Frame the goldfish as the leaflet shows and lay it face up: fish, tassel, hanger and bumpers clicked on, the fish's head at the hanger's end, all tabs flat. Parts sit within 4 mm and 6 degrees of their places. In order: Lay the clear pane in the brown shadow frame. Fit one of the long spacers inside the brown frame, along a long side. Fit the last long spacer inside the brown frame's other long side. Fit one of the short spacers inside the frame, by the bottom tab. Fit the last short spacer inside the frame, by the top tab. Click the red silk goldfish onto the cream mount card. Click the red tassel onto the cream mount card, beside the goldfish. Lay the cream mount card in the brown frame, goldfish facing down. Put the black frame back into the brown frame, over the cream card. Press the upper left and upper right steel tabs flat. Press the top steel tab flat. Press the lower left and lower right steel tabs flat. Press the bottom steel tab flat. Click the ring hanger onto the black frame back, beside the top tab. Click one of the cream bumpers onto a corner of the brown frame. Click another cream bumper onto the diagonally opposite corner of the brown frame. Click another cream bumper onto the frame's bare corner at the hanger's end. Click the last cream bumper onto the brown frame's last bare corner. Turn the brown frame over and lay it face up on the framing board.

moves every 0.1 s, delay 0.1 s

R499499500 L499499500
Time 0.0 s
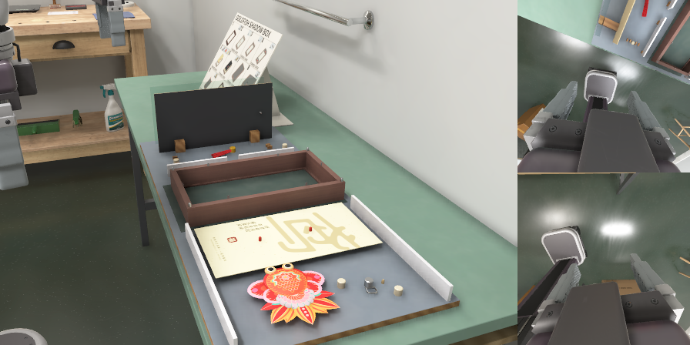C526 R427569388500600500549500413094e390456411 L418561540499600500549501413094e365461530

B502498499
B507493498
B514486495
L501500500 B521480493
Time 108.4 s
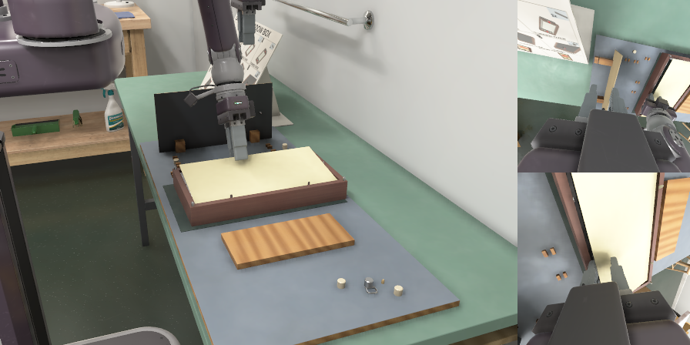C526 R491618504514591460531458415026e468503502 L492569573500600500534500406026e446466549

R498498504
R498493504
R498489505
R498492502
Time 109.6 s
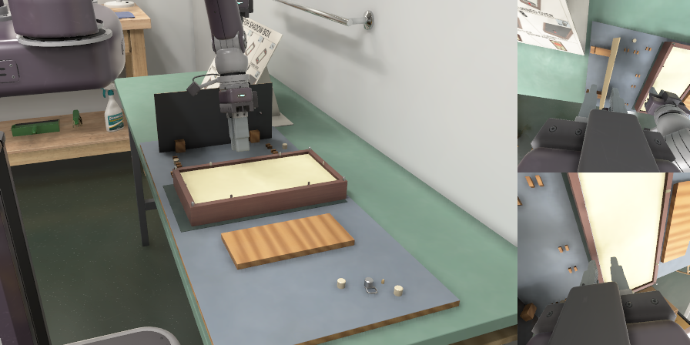C526 R493613508508597477533476409026e473493496 L481574562501600500534500406026e441462543

R508493502515500505500 L467513466
R506493501513500504500 L466513465
R505494500510500503500 L466512465500500501500
L466512465
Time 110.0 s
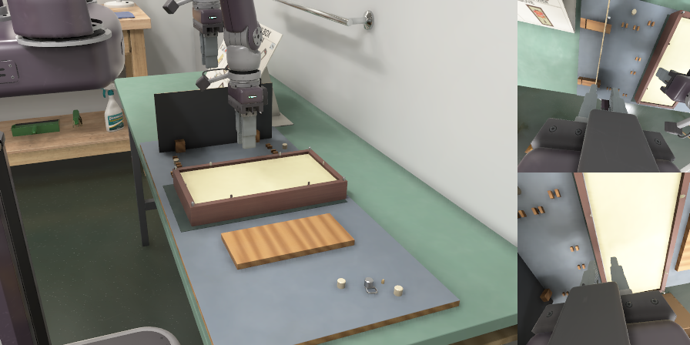C526 R496611508502600495534495406026e477489491 L469579549501600500534500406026e437461538

Re502500498 L467513466e499499486
L473511472e501501489
R500499500e500501499 L480507479e503500491
L488504488
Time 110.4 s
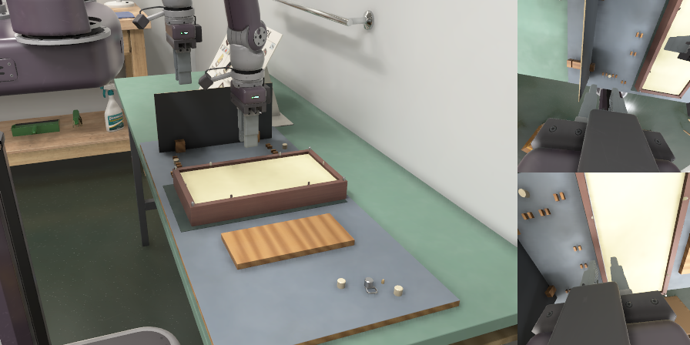C526 R496610508500600500534500406026e479488489 L455585535500600501534501406026e435461530

hold
hold
L500499499
hold
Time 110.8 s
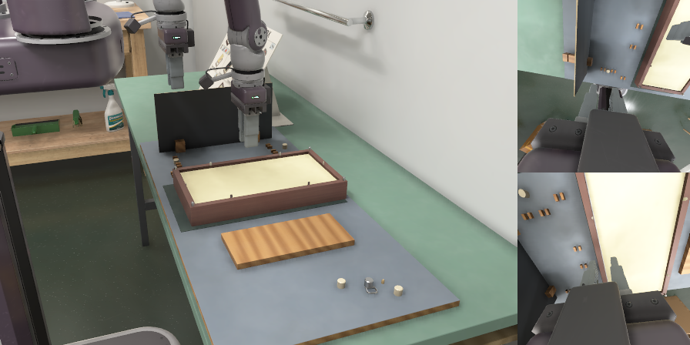C526 R497610509500600500534500406026e479488489 L453586533500600500534500406026e436461530

hold
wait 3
R498500499
hold
hold
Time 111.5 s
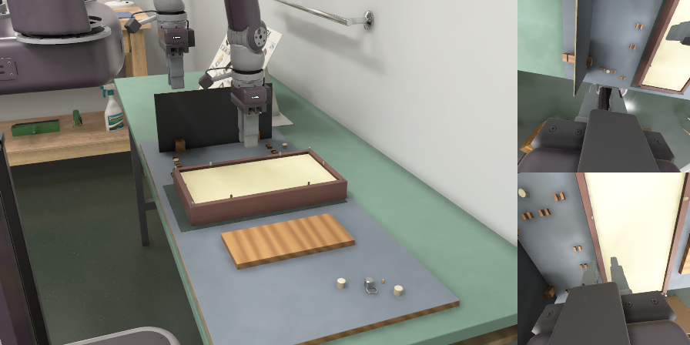C526 R496610509500600500534500406026e478488489 L453586533500600500534500406026e436461530

hold
L514500516
L528501534
R500499500 L533503542
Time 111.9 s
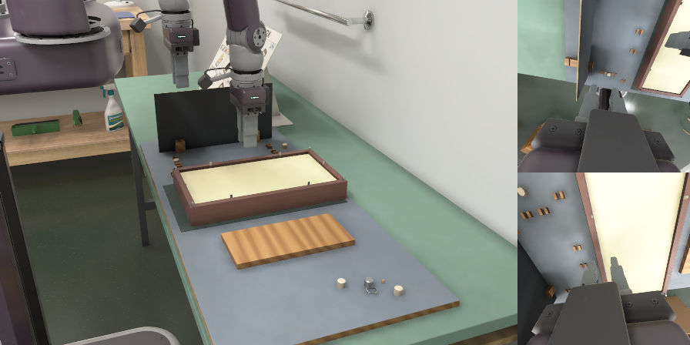C526 R496610508500600500534500406026e478488489 L459586540500600500534500406026e439463535

L533505542
L530511536
L524518527
L514521514501501499500
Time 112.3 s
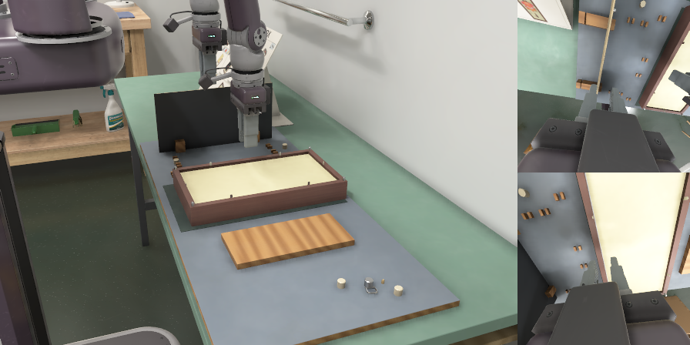C526 R496610509500600500534500406026e478488489 L472591555499600499534500406026e446470544

L504518504
L500510500
hold
L499499499
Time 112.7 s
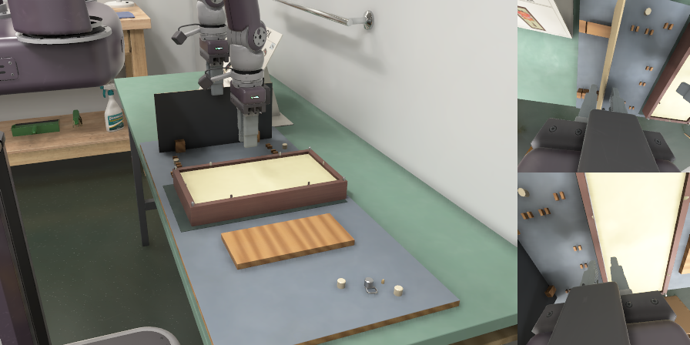C526 R496610509500600500534500406026e478488489 L473596557500600500533500406026e449475546

hold
hold
hold
R515492483 L500503499
R531484467 L500506499500500500474
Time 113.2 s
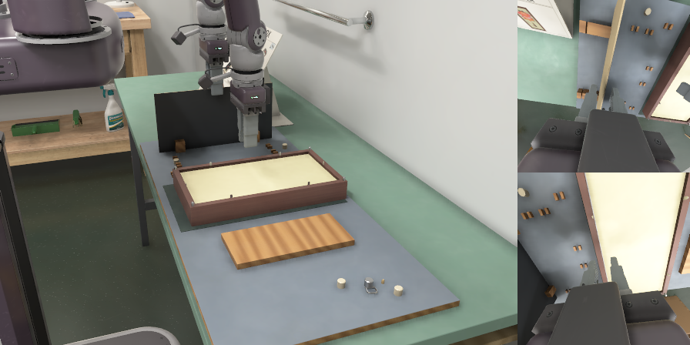C526 R497610508500600500534500406026e480487487 L473596557500600500533500406026e449475546

R538481461 L500504498
R538482460
R537482460
R536481462
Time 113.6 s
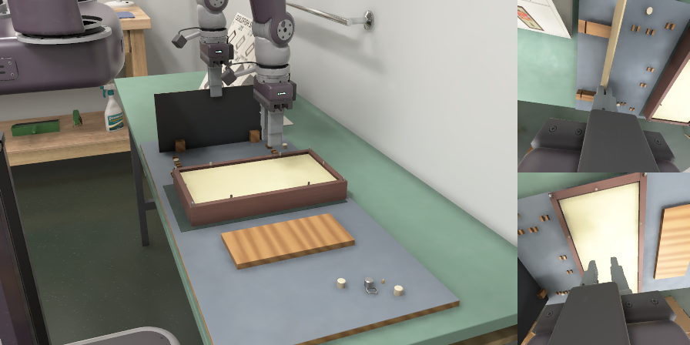C526 R511604494500600500534500406026e487482477 L473598556500600500533500406002e450476546

R531484468 L499496499
R524488476 L499490499
R513493487 L499477500
L500466497499500499500
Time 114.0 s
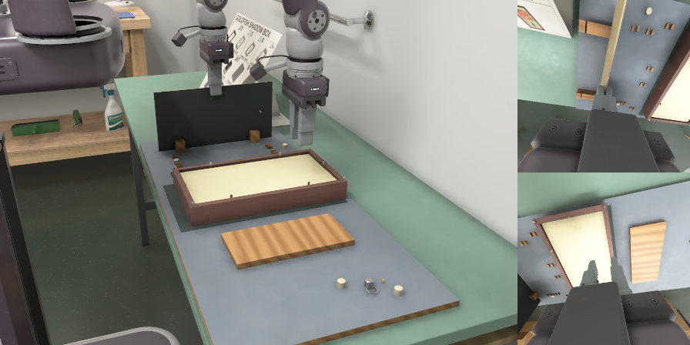C526 R524597480500600500534500406026e493479465 L473596556500600500533500406002e449475546

L506465480496498497500
R499499499 L512472462491496495500
L517482451487495493500
L519490445485495492500
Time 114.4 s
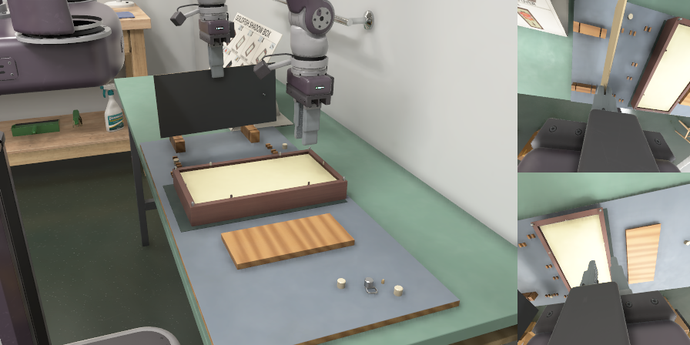C526 R525597479500600500534500406026e493479465 L476583549504600494536493407002e443465541

L519493443484495492500
L518494444484495492500
L518494444483495492500
L518495443483495492500
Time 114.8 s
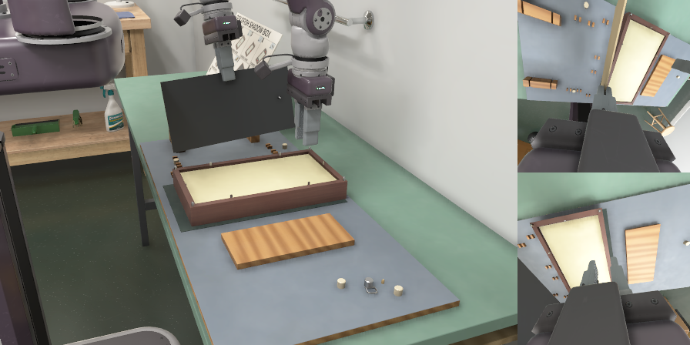C526 R525597479500600500534500406026e493479465 L484581525516595475541470414002e441466533

L518501445483495493500
L517508449484495493500
L511516465488497495500e507527492
L505520482494498497500e513522496
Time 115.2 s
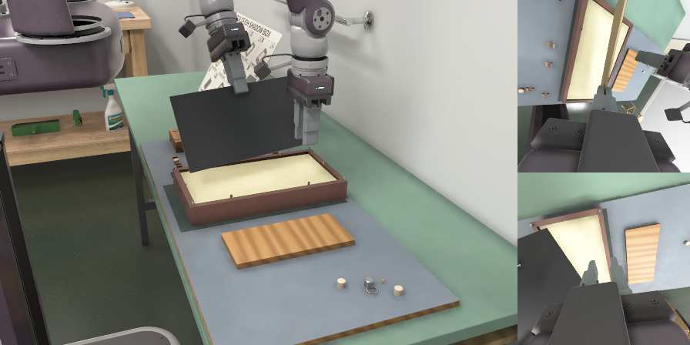C526 R525597479500600500534500406026e493479465 L493583500529584454544446428002e440477526

L501514493e510513498
L500504498499500499500
hold
hold
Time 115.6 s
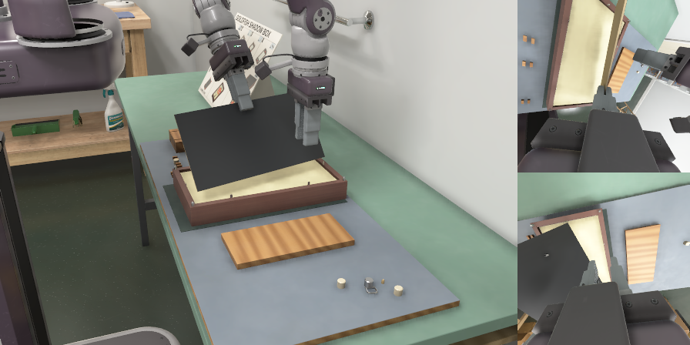C526 R525597479500600500534500406026e493479464 L494588497530582452543443430002e443480525

hold
hold
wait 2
L498499500
R499499501 L498499501
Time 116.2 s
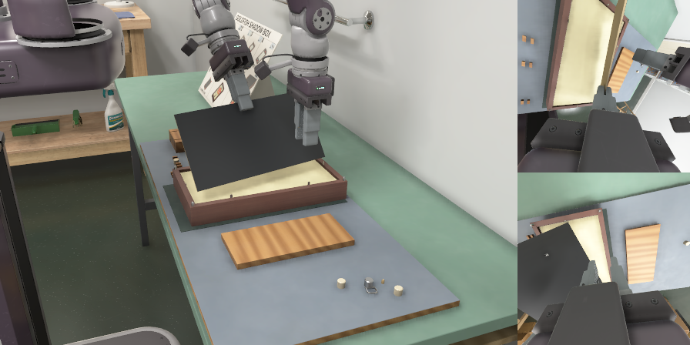C526 R525597479500600500534500406026e493479464 L494588497530582451543443430002e443480525

hold
hold
hold
L498509500
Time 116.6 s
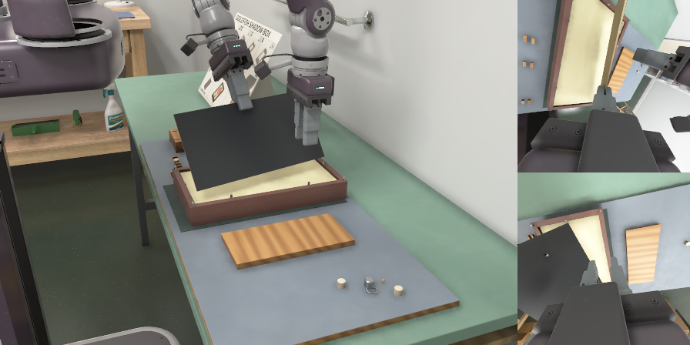C526 R525597479500600500534500406026e493479465 L493588498530582451543443430002e443480525

L498518501
L497517501499500501500e510514502
R499499500 L499510500499501500500e511507501
L505504494500506500500
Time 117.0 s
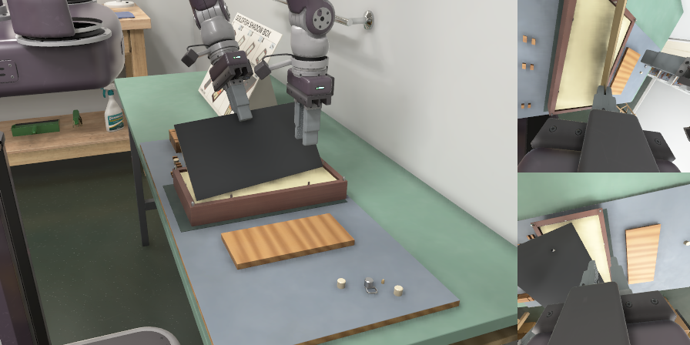C526 R525597479500600500534500406026e493479465 L493594498529582451543443431002e445485526

L510500489500511500500
L513499486500514500500
L513499487500513499500
L508500491500508499500
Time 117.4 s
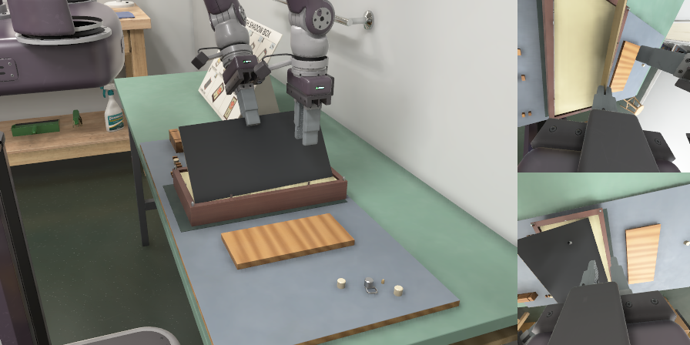C526 R525597479500600500534500406026e493479465 L498595493521582447531443424002e452486525

L503500495500503500525
hold
L498500499
hold
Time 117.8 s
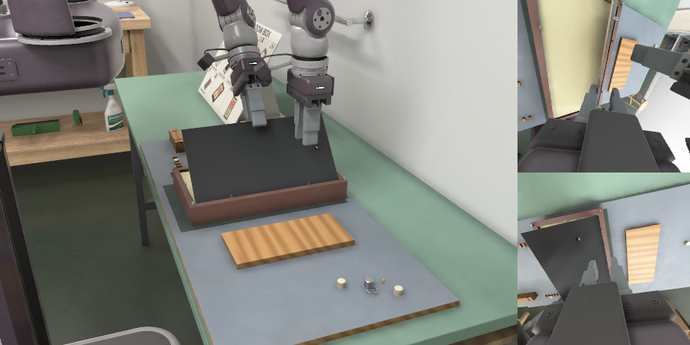C526 R525597479500600500534500406026e493479465 L500595491518582446528443423027e455488524

L499500501
L497503505
L495508510
L494513515
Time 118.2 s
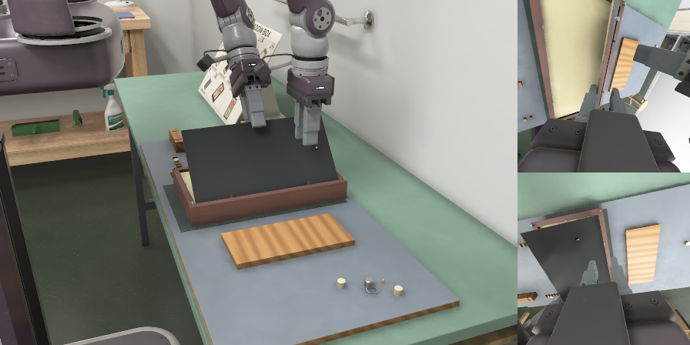C526 R525597479500600500534500406026e493479465 L499596493518582446528443423027e455488524

L493515517
L492518517
L494520516
L494521514
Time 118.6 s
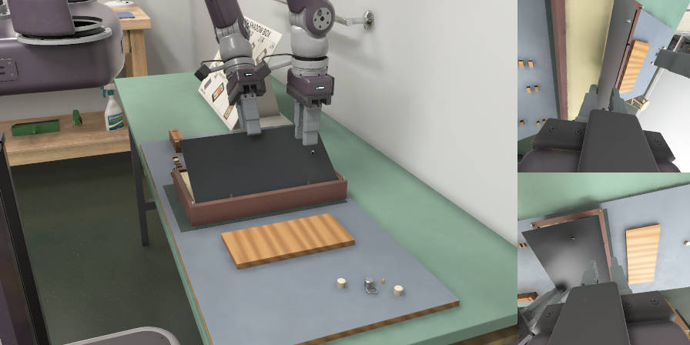C526 R525597479500600500534500406026e493479465 L497604500518582445528442423027e456494529

L494521512
L495521509
L496519507
L497516505
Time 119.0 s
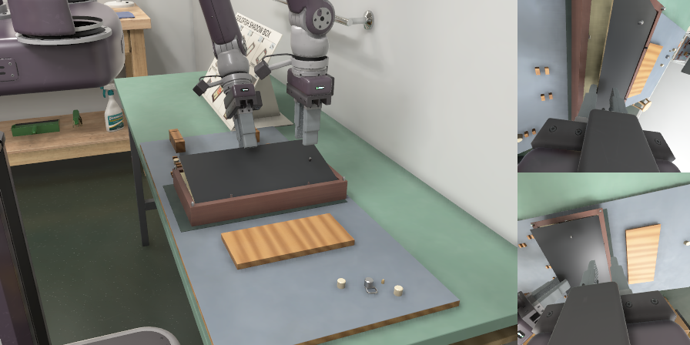C526 R525597479500600500534500406026e493479465 L495613504518582445528442423027e457502532

L498512504
L498506504
L498501504
L497500505
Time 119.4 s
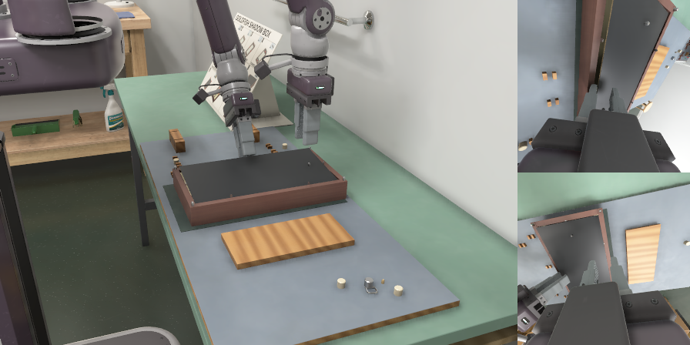C526 R525597479500600500534500406026e493479465 L494617506518582445528442423026e457507534

L496499506
L496494507
L497489507
L498491504
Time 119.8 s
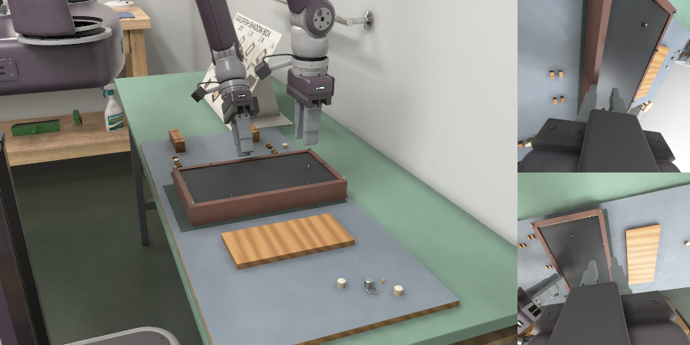C526 R525597479500600500534500406026e493479465 L493616509518582445528442423027e457506535

hold
hold
hold
R503520502500501500474 L507500502507500502474
R506540504 L515500504514500505500
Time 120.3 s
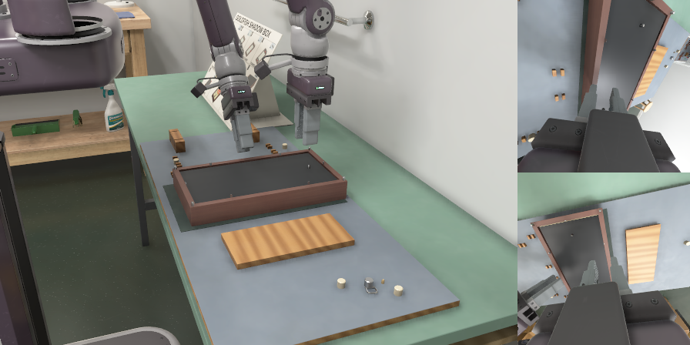C526 R525597479500600500534500406026e493479465 L493615509518582445528443423027e456504536

R505543503 L520499505517500506500
R502533501 L521499505518500506500
R499517500 L519499505518500506500
R498505500 L518498505517500506500
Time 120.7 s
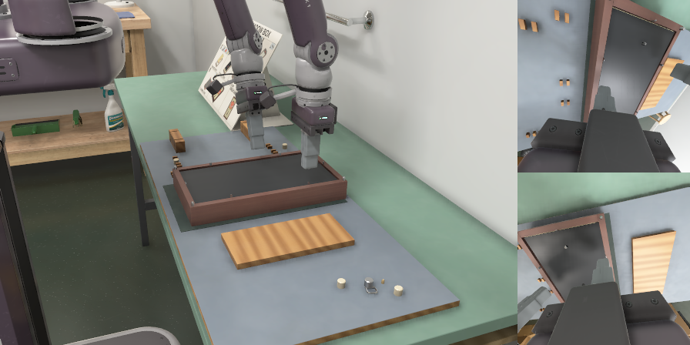C526 R528613480499600499533500406000e498493467 L501615512511593465531464412000e464499530

L518498506517500505500
L518498506517500505500
L516498505514500504500
L512498505511500503500
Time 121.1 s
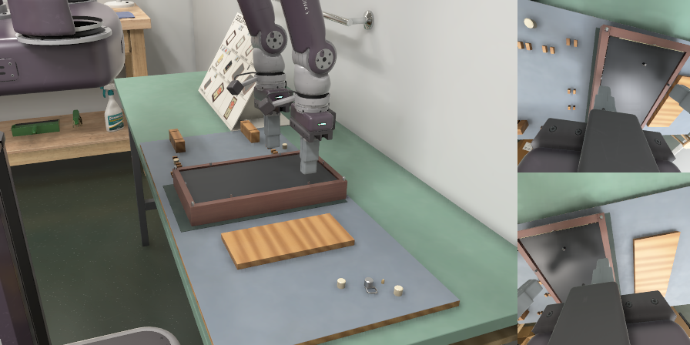C526 R527614480500600500533500406000e498495467 L510614514503599489533489406000e474497522

L505499503507500502500
hold
hold
hold
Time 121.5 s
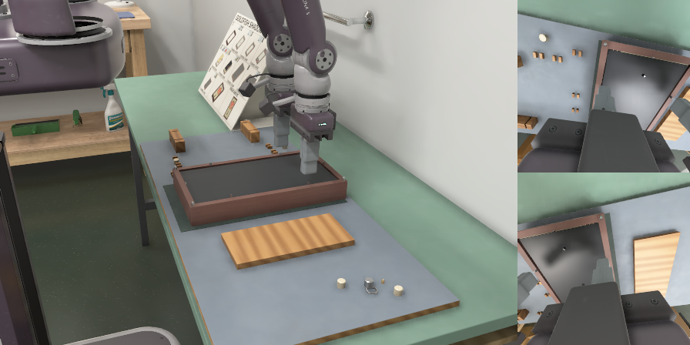C526 R527614480500600500533500406000e498495467 L513614515500600500533500406000e475499518

hold
R499507499 L499508502
R499514498 L498515503
R499514499 L498514502
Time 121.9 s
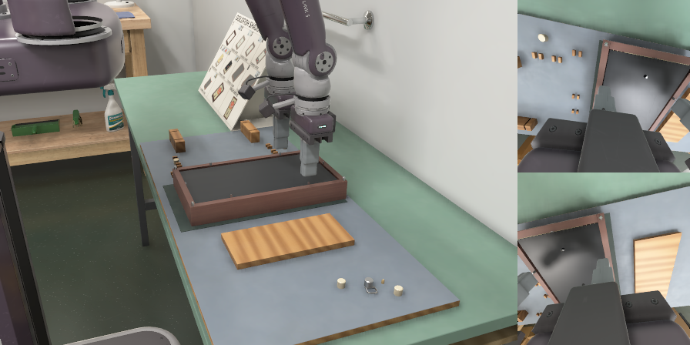C526 R527617480500600500533500406000e498496467 L513617516500600500533500406000e475500519

R499508501 L499509499
R497503503 L500505497
R496503505 L501505495
R496503506 L501504494
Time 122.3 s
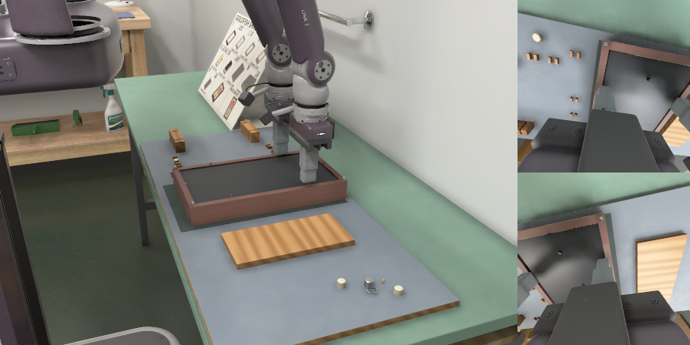C526 R527619481501600500533500406000e499499468 L513619515500600500533500406000e476504518

R496502506 L501504495
R497503504 L500504497
R498504501501499500500 L500504498
R498505500 L499504499
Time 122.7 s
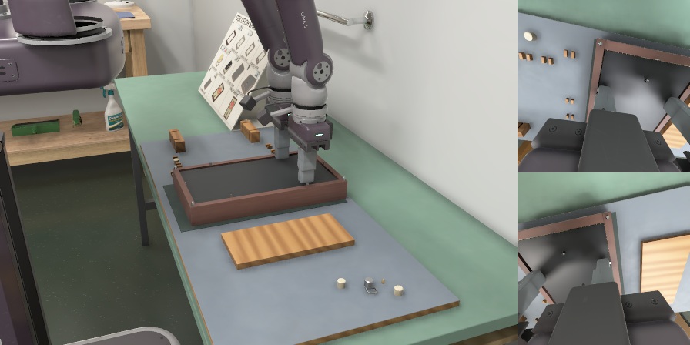C526 R526621483500600500533500406000e498500469 L514621514500600500533500406000e476506517

R498504500 L499504500
R499498499 L499499500
R499491499 L499492500
R499484500 L499484500
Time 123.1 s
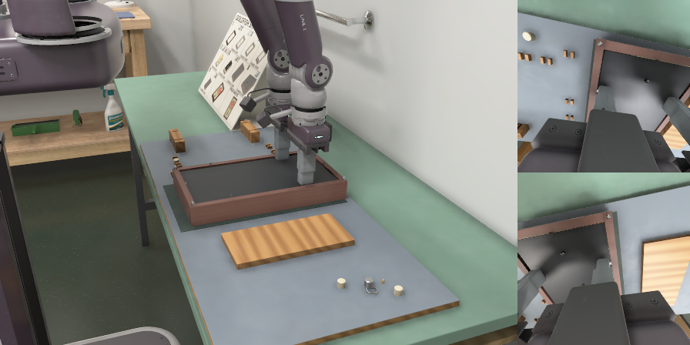C526 R526621482500600501534500406000e498501469 L514621514500600500533500406000e476506517

R498481500 L498480503
R498486500 L492483518
R500494503 L486488535500499500500
R507498518 L484490544
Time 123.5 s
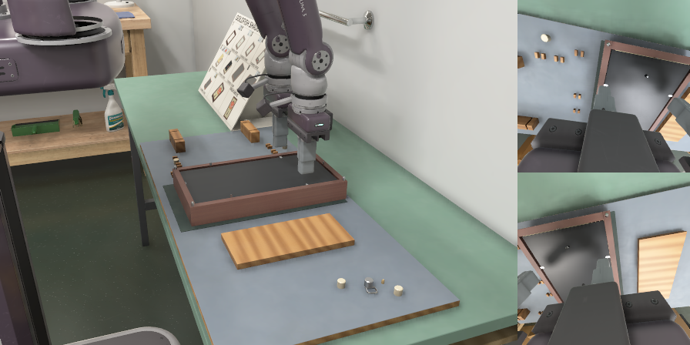C526 R526615482500600501534501406000e497495469 L512614519500600500533500406000e475499519

R514498533 L484491544
R517498540 L486492537
R516498540 L488494527
R512498533 L493496514
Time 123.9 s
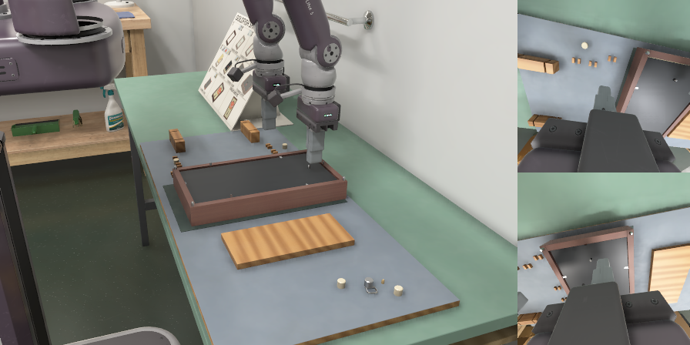C526 R533615498500600500534500406000e496502476 L506611536500600499534499406000e472492533

R509498524
R505498512 L499499500
R501499504
hold
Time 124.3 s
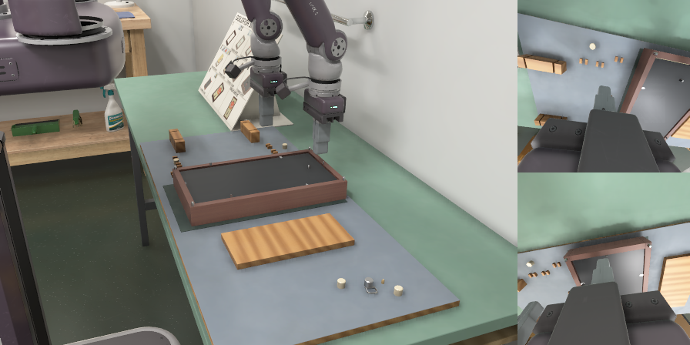C526 R536614505500600500534500406000e496505479 L505610538500600500534500406000e472492533

hold
hold
R500508499 L487501484
R500515498 L474503469
R499514498 L467503462
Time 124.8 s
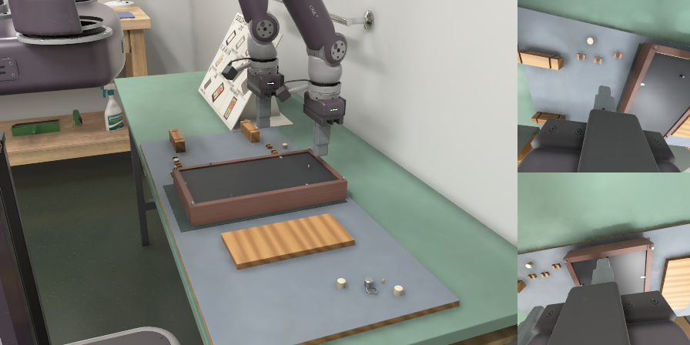C526 R536617505500600500534500406000e496507479 L501611533500600500534500406000e472491532

R498508498 L467503462
R496504498 L467503462
R493504497 L468503463
R491504496 L468504463
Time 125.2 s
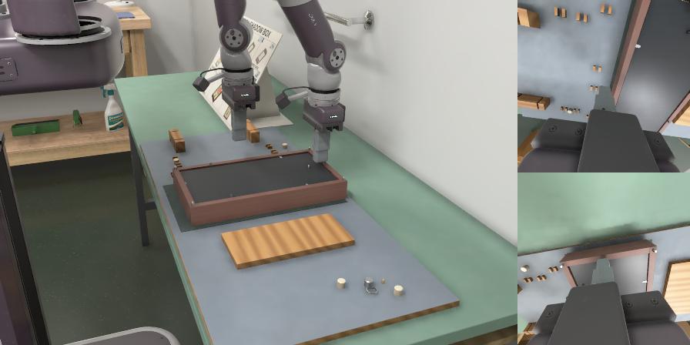C526 R536619505501600501534501406000e496510479 L488612517500600500534500406000e469488520

R491504496 L469504464
R494505498 L474502470
R497505499 L480501478
R498505499 L489500487
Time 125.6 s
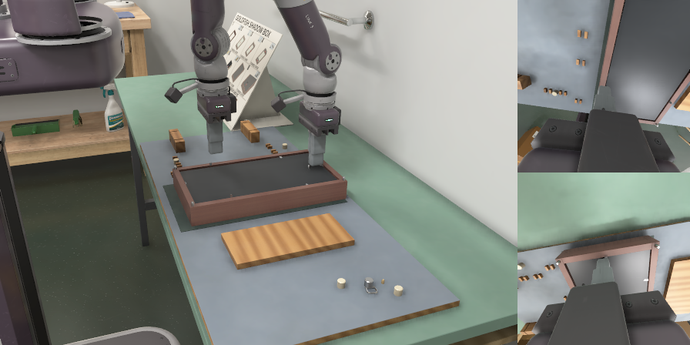C526 R534621504500600501534500406000e496510479 L476614504500600500534500406000e466488507

R499504499 L496500495
R499499499
R499492499
R499484500
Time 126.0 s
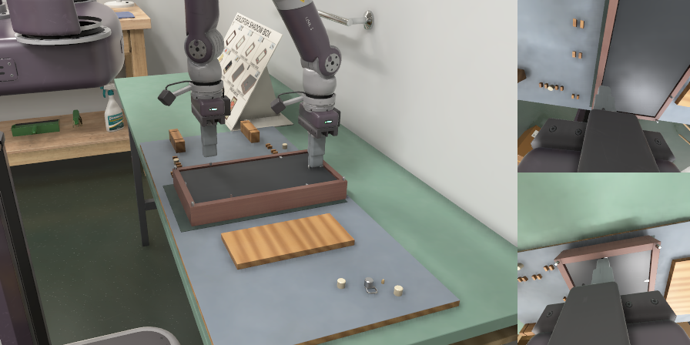C526 R533621504500600501534500406000e496509479 L474614502500600500534500406000e465488504

R497480498
R483486487
R469493475
R462497469
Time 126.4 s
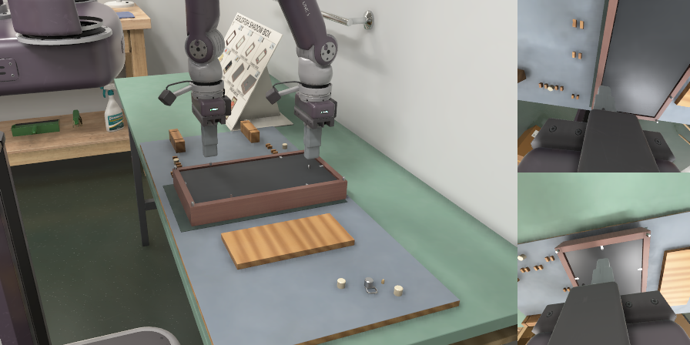C526 R529615500500600501534501406000e495502478 L474614502500600500534500406000e465488504

R462498468
R462499468
R462499468
R462498468
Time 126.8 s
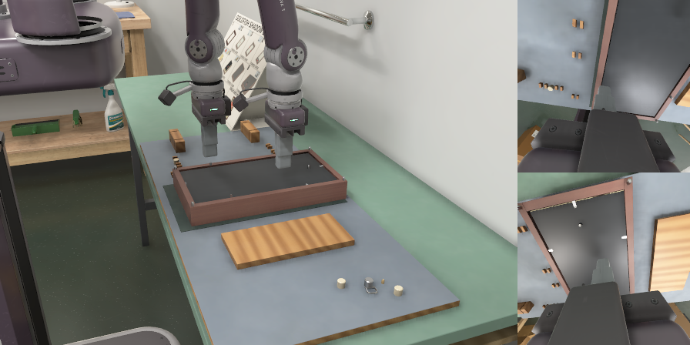C526 R511615485501600501534501406000e492491473 L474614502500600500534500406000e465488504

R462498468
R461498469
R462498470
R468498475
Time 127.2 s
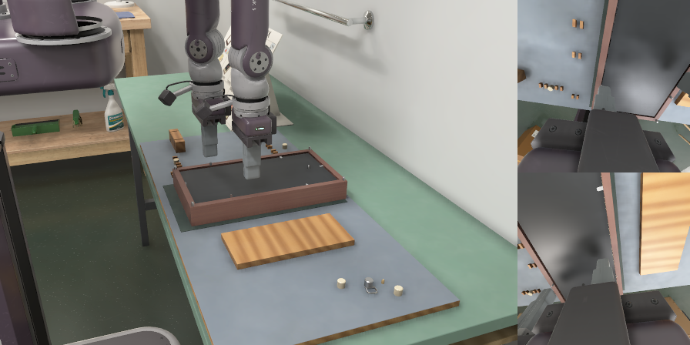C526 R495614471501600501534500406000e489487469 L474614502500600500534500406000e465488504

R477499481
R487500490
R495499497
hold
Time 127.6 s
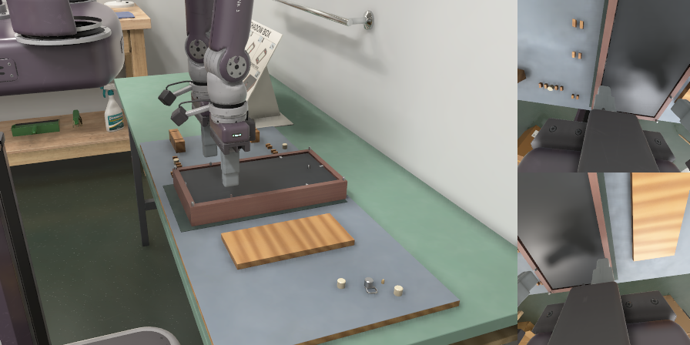C526 R489614466500600501534501406000e489487466 L474614502500600500534500406000e465488504

hold
hold
R499509500 L499508502
R499516500500501500500 L499515504
R499515500 L499514503
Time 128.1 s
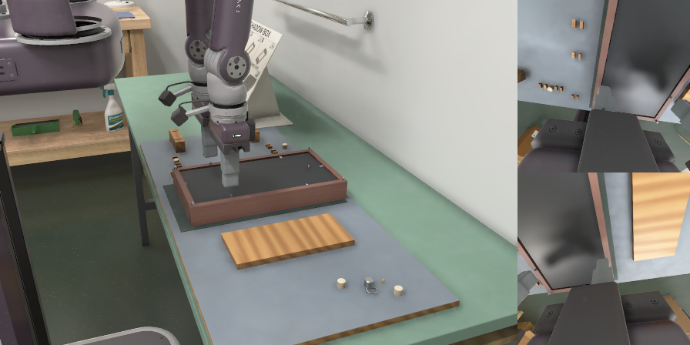C526 R489616466500600501534501406000e489489467 L474615502500600500534500406000e465490504

R499509501 L500509500
R498504504 L500504496
R497503506 L500504494
R497503506 L500504494
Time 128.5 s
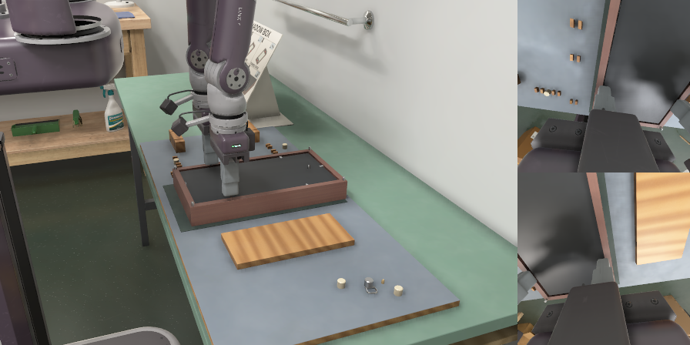C526 R488620467500600500533500406000e489493469 L475619501500600500534500406000e466494504

R497502505 L500502495
R498502503 L499502497
R498503502 L499504498
R498505501 L499505500
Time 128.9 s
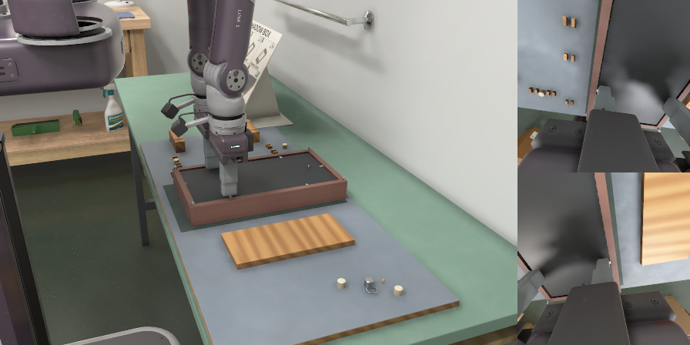C526 R488621469500600500533500406000e489494470 L475620500500600500534500406000e466494503

R499504500 L498504500
R499498500 L498498500
R499491500 L498492500
R499484500 L499485500
